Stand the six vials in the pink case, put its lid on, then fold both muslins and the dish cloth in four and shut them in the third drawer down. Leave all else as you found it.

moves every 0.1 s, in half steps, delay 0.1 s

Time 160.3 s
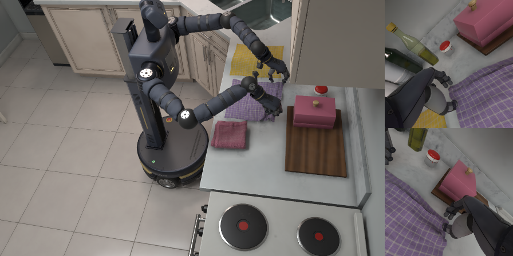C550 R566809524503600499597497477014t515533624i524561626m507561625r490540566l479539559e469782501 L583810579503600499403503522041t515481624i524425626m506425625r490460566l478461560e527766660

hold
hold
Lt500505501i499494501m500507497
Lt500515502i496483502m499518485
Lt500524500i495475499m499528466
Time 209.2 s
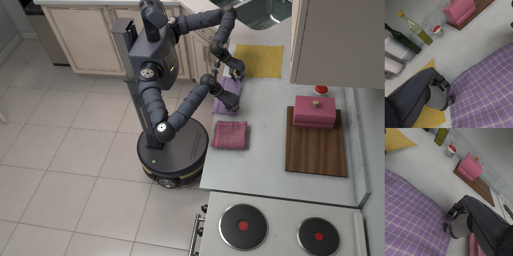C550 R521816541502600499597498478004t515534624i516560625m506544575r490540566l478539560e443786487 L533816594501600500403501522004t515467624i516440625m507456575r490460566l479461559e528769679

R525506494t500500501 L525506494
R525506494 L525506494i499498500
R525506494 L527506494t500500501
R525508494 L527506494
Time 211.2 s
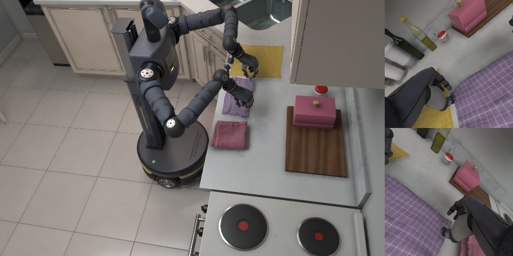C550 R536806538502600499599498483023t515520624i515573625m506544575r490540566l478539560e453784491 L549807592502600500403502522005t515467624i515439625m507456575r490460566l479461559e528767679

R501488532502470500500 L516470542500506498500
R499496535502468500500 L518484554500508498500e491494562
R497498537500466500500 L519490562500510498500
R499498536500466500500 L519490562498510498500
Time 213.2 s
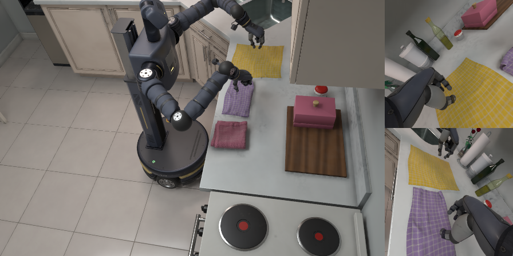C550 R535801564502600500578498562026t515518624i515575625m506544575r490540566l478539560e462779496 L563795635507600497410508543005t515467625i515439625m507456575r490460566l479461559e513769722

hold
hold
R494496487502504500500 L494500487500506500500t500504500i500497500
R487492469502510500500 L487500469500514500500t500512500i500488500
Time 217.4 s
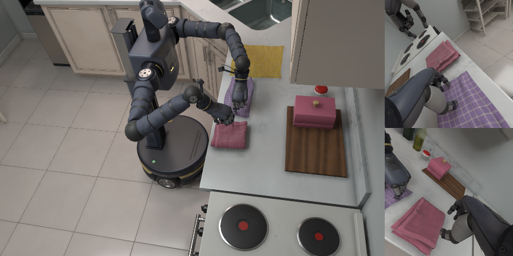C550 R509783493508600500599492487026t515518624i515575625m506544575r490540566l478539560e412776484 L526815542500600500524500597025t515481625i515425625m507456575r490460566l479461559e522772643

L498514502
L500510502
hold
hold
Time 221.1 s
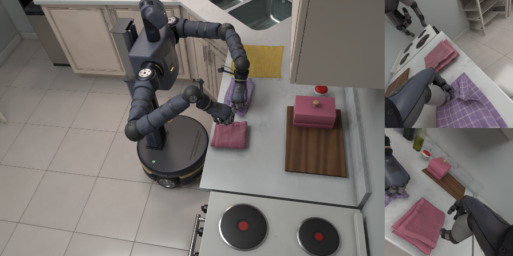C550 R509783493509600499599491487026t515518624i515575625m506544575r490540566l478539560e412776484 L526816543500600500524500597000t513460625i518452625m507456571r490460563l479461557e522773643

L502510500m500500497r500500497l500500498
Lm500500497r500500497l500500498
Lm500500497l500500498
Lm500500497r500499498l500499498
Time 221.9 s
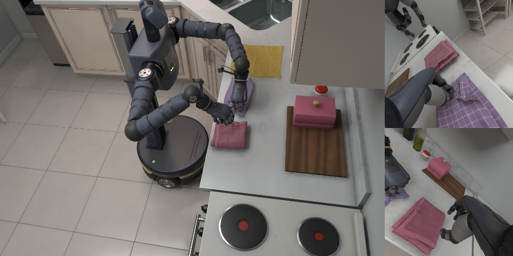C550 R509783493509600499599491487026t515518624i515575625m506544575r490540566l478539560e412776484 L526816543500600500524500597000t512459624i518452625m507455563r490459557l478459551e522773643

Lr500498499
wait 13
L504502501
L505494503498502500500
L505486503
L503480506498500500500
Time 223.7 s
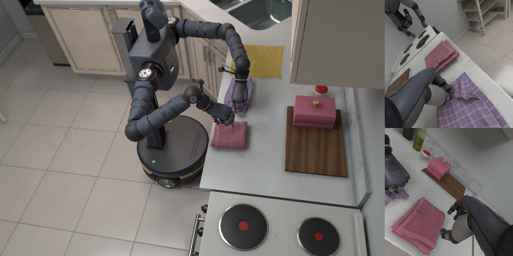C550 R509783493508600500599492487026t515518624i515575625m506544575r490540566l478539560e412776484 L526815543500600500524500597000t511459624i518452624m507455563r490457556l478459551e523773644

L501478508498500500500
L501478508498500500500t506478491
R500500500 L501480508496500501500
L501482510496500501500
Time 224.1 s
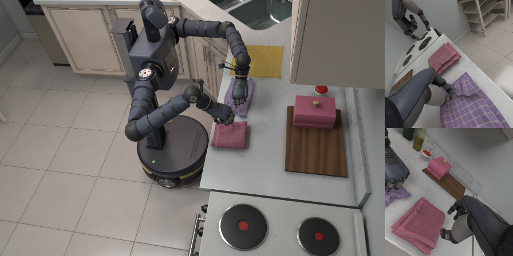C550 R509783493508600500599492487026t515518624i515575625m506544575r490540566l478539560e412776484 L527811544500600498524502597000t511459624i518452624m507455563r490457556l478459551e523771645

L504484512496500501500i503518491
L502486512496500501500
L501492506t505482493i502514493m500500499r500499499l500499499
L500496502t504491497i501506498m500499497r500499498l500499498
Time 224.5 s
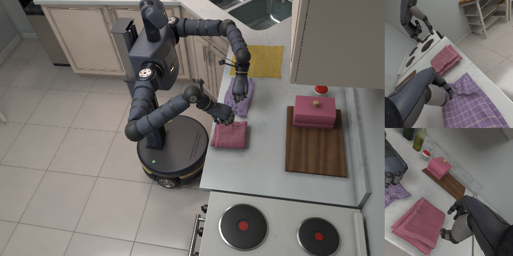C550 R509783493508600500599492487026t515518624i515575625m506544575r490540566l478539560e412776484 L527808547499600495524505597000t511459624i517452625m507455563r490457556l478459551e524771649

Lt503496499i500501500m500500499r500499499l500499499
Lt503497498m500501503r500501502l501501502
Lt502498499i500501500m500501505r500502504l501502504
Li501501499m500501506r500502505l501502504
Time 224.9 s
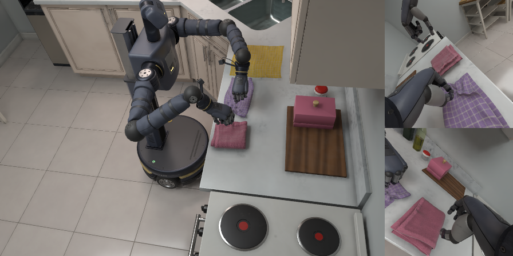C550 R509783493508600500599492487026t515518624i515575625m506544575r490540566l478539560e412776484 L527807546499600495524505597000t512460624i517450625m507456563r490457556l478458551e524771649

Lt502495498i501502499
L500500502t501499499i500498500m500500503
L503500508t501515501i499482503m500500504r500500502l500500502
L504500514t501533501i498465502m500500506r500502504l500500503
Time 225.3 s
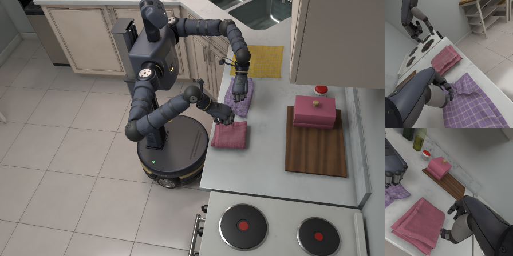C550 R509783493508600500599492487026t515518624i515575625m506544575r490540566l478539560e412776484 L527807547499600495524505597000t513461624i518448625m507456568r490459560l479460554e524771649

L505502519t501535500i498463500l500500503
L505502521i499477498r500501503
L505500521502500502500r500500502l500500502
L503500522t500503500
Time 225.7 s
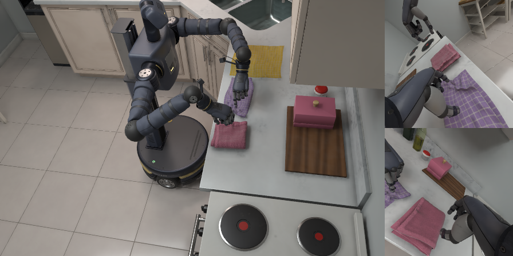C550 R509783493508600500599492487026t515518624i515575625m506544575r490540566l478539560e412776484 L528808551499600495524505597048t514496624i516410626m507456574r490460564l478460558e526771653

L505500521i499500499r500499501e505494519
L505500521l500501501
L505500523502500500500t501499500
L505502523
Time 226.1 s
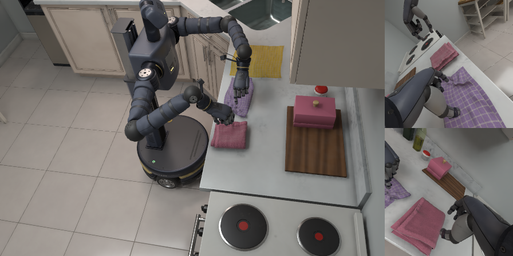C550 R509783493508600500599492487026t515518624i515575625m506544575r490540566l478539560e412775484 L529808555499600496524504597050t514498624i515409625m507456574r490460566l478461559e527770657

L505500521l501500500
L505500521
L505500521502500500500
L507502521
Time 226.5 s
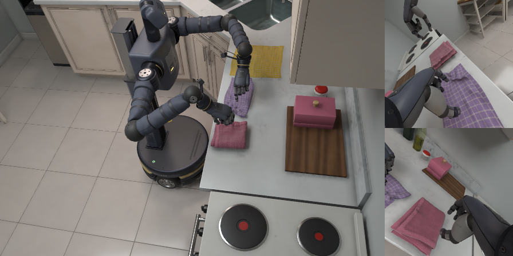C550 R509783493508600500599492487026t515518624i515575625m506544575r490540566l478539560e412775484 L530808560499600497524503597049t515497624i515409625m507456574r490460566l479461560e527771661

L505504519
L505508519
L505510519
L504514516
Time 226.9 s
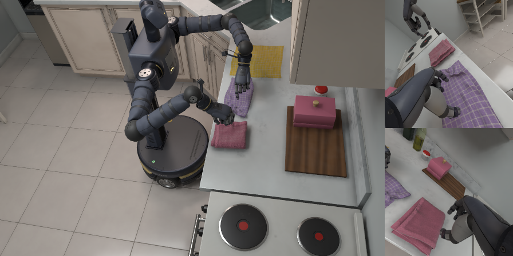C550 R509783493508600500599492487026t515518624i515575625m506544575r490540566l478539560e412775484 L532809565499600498524503597049t515497624i515409625m507456574r490460566l479461560e528772665

L504516512
L503516508
L501516504e501502504
L498512502
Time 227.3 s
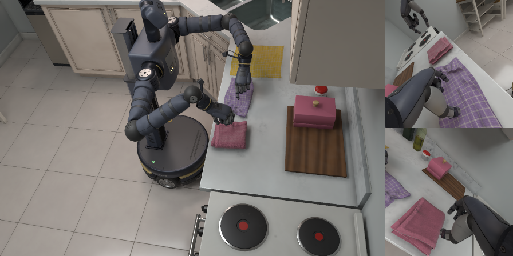C550 R509783493508600500599492487026t515518624i515575625m506544575r490540566l478539560e412775484 L532812567499600498524503597049t515497624i515409625m507456574r490460566l479461560e528774668

L500508502
L500506500
hold
L500500500
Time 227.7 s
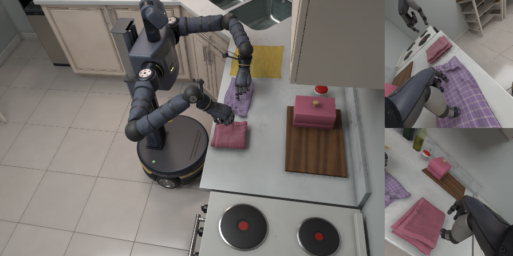C550 R509783493508600499599492487026t515518624i515575625m506544575r490540566l478539560e412776484 L532814567499600498524503597049t515497624i515409625m507456574r490460566l479461560e529774668

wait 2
L500504500
L500508500
L500512500
L498510500
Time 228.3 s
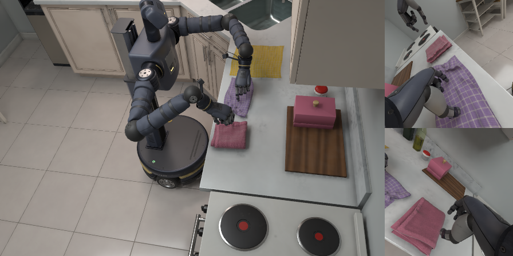C550 R509783493508600499599492487026t515518624i515575625m506544575r490540566l478539560e412776484 L532815567499600498524502597049t515497624i515409625m507456574r490460566l479461560e529775668

L498506500
L500508500
hold
hold
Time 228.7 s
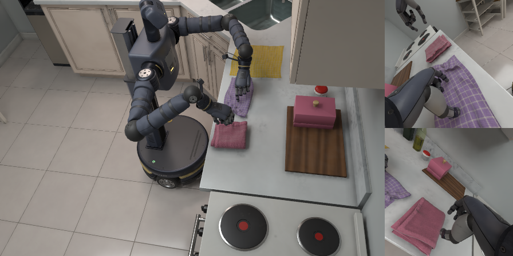C550 R509783493509600499599491487026t515518624i515575625m506544575r490540566l478539560e412776484 L532816567499600498524502597050t515497624i515409625m507456574r490460566l479461560e529775668

L500508502t501499500
hold
L500510502t501499501
Lt501499501
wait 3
L502500502t502499500
L500492500
L497488492
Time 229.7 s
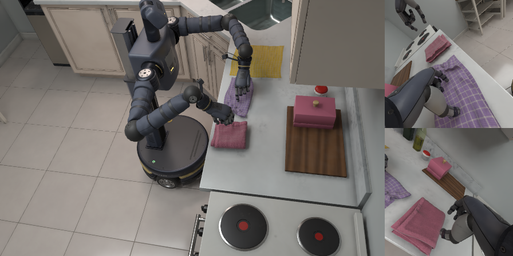C550 R509783493509600499599491487026t515518624i515575625m506544575r490540566l478539560e412776484 L532816567500600499524501597049t515496625i515409625m507456574r490460566l479461560e529775668

L494490485t499500500
L493496483t499501500
L494502485
L497506492
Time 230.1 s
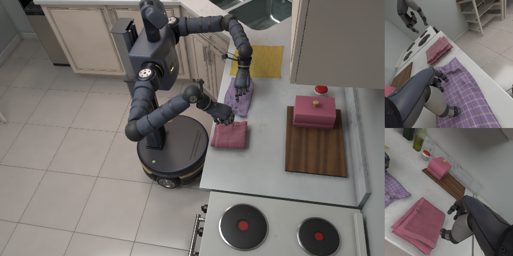C550 R509783493509600499599492487026t515518624i515575625m506544575r490540566l478539560e412776484 L531814564499600498524502597048t515496625i515409625m507456574r490460566l479461560e528774666

L500508498
hold
hold
hold
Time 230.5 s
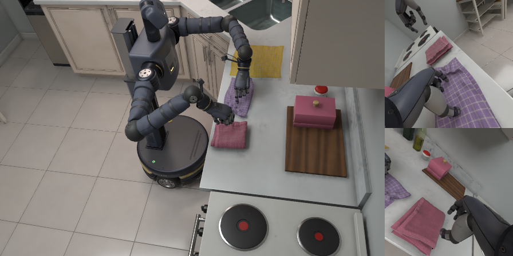C550 R509783493508600499599492487026t515518624i515575625m506544575r490540566l478539560e412776484 L531815563499600498524502597049t515497625i515409625m507456574r490460566l479461560e528775665

L500504500
L500510500
L500514500
L500518500
L500516502
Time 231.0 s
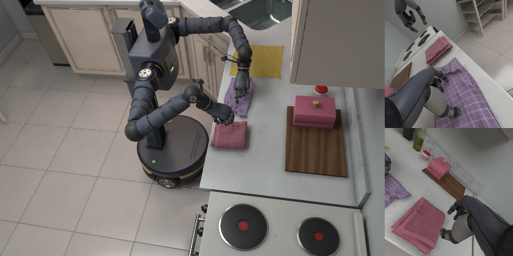C550 R509783493509600499599491487026t515518624i515575625m506544575r490540566l478539560e412776484 L531816563499600498524502597050t515497624i515409625m507456574r490460566l479461560e528775665

L502514502
L502512502t501498500
L502510502t501498500
Lt501498500
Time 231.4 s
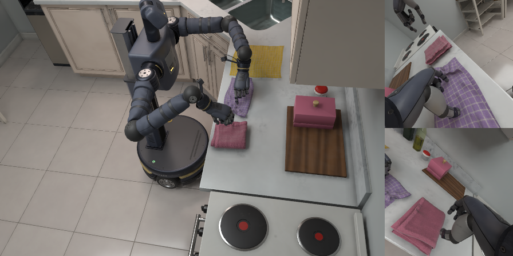C550 R509783493509600499599491487026t515518624i515575625m506544575r490540566l478539560e412776484 L531816563500600499524501597050t514498624i515409625m507456574r490460566l479461560e528775664

L502508502t502498500
hold
Lt501497500
Lt501497501
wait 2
Lt500489500i500509500
Lt500488500i500513500
L500508502500500500500t500488500i500513500
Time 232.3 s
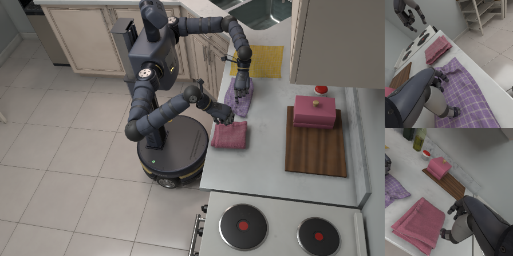C550 R509783493509600499599491487026t515518624i515575625m506544575r490540566l478539560e412776484 L531816563499600498524502597048t515496624i515411625m507456574r490460566l479461560e528775664

Lt501488500i500512500
Lt501489500i500511500
Lt501490500i500505500
L502508500t501490500i500505500
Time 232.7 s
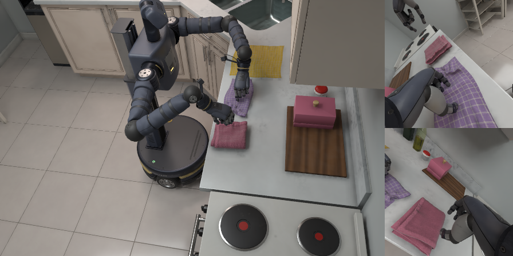C550 R509783493509600499599491487026t515518624i515575625m506544575r490540566l478539560e412776484 L531816563500600499524501597028t514485624i515428625m507456574r490460566l479461560e528775664

Lt501498500i500504500
Lt502491498i502513497m500500498r500500498l500500498
Lt502482496i503521494m500500497r500500497
L500508500t502480495i503520493m500500497l500500497
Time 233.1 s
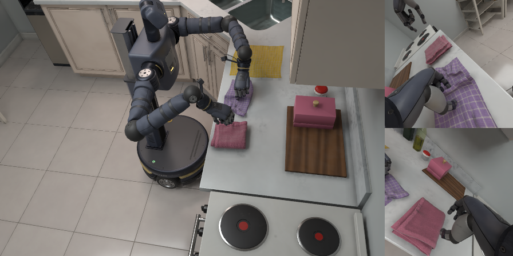C550 R509783493509600499599491487026t515518624i515575625m506544575r490540566l478539560e412776484 L531816563500600499524501597018t514478624i515435625m507456573r490460565l479461559e528775664

Lt502485496m500500497r500500497
L500506500t500495499i500504500m500500497r500500497l501499498
Lt500499501i500500502m500500497l501499498
Lt500502501i500499502m500500497r500500497l500499498
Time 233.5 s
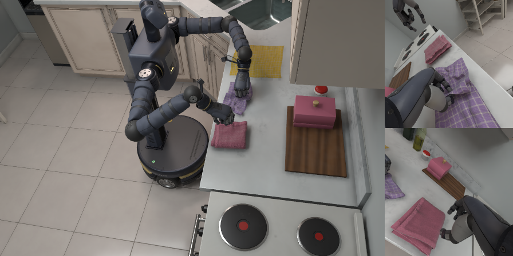C550 R509783493508600499599492487026t515518624i515575625m506544575r490540566l478539560e412776484 L531817563500600498524502597000t516465621i517449621m507456569r491460562l479460556e528776664

L500508500t500502501m500500497l500500498
Li500498501m500500497r499499498l500500498
L500510502t500503502i499497502m500500499
Lt500504502m500500501r499499501l500500501
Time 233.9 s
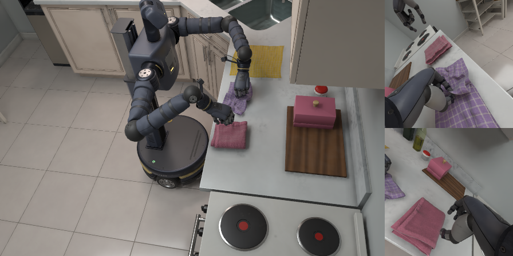C550 R509783493509600499599491487026t515518624i515575625m506544575r490540566l478539560e412776484 L531816563500600498524502597000t516465622i517449623m507456565r490459559l479460553e528776664

Li499497502m499500503r500500502
Lm499500504r500500503l500501502
Ll501501502
Lm500500503r500500502l501501502
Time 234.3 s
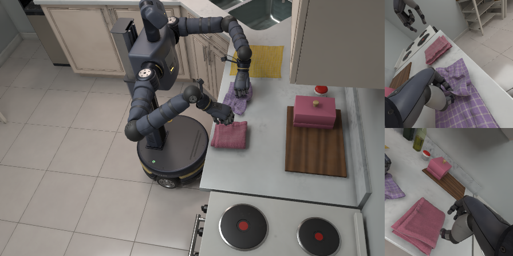C550 R509783493509600499599491487026t515518624i515575625m506544575r490540566l478539560e412776484 L531816563500600498524502597000t515465623i517449624m506456568r490459560l478460554e528776665

Lr500500502
Lt500499500i500501500l500500501
L502510502t501492498i502508497m500500499r500500499l500499500
Lt502484495i503515493m500500497r500500497l500499498
Lt502483495i503516493
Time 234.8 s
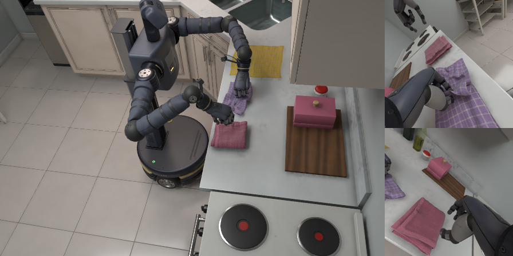C550 R509783493509600499599491487026t515518624i515575625m506544575r490540566l478539560e412776484 L531816563500600498524502597000t515465623i517450624m506456570r490459563l479461557e528776665

Lm500500497r500500497l501499498
Lt502483494m500500497r500499497l501499498
Lt502482494i504518492m500500497l500499498
L502510500m500500497r500499498l500500498
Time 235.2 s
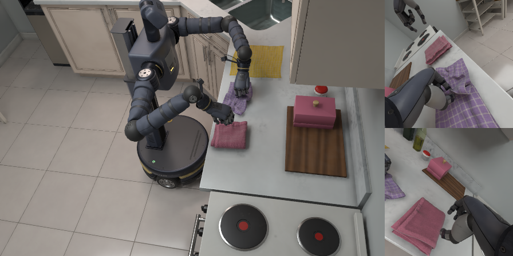C550 R509783493509600499599491487026t515518624i515575625m506544575r490540566l478539560e412776484 L531816563499600498524502597000t515464623i517450624m506456566r490459559l479459554e528776665

Lt502482493m500499498r500499498l500499498
L502508502t502481493i504519492m500499498
hold
L502510502t502480493i504519491r499499499
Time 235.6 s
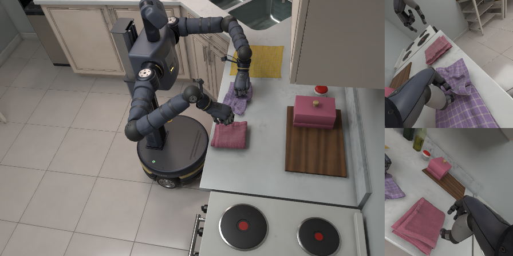C550 R509783493509600499599491487026t515518624i515575625m506544575r490540566l478539560e412776484 L531816563499600498524502597000t515465624i517450625m506455563r490458556l478458551e528776664

Lt502479492i504519491
hold
L502508502
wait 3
L500500502
L500490502502500500500
L500478502
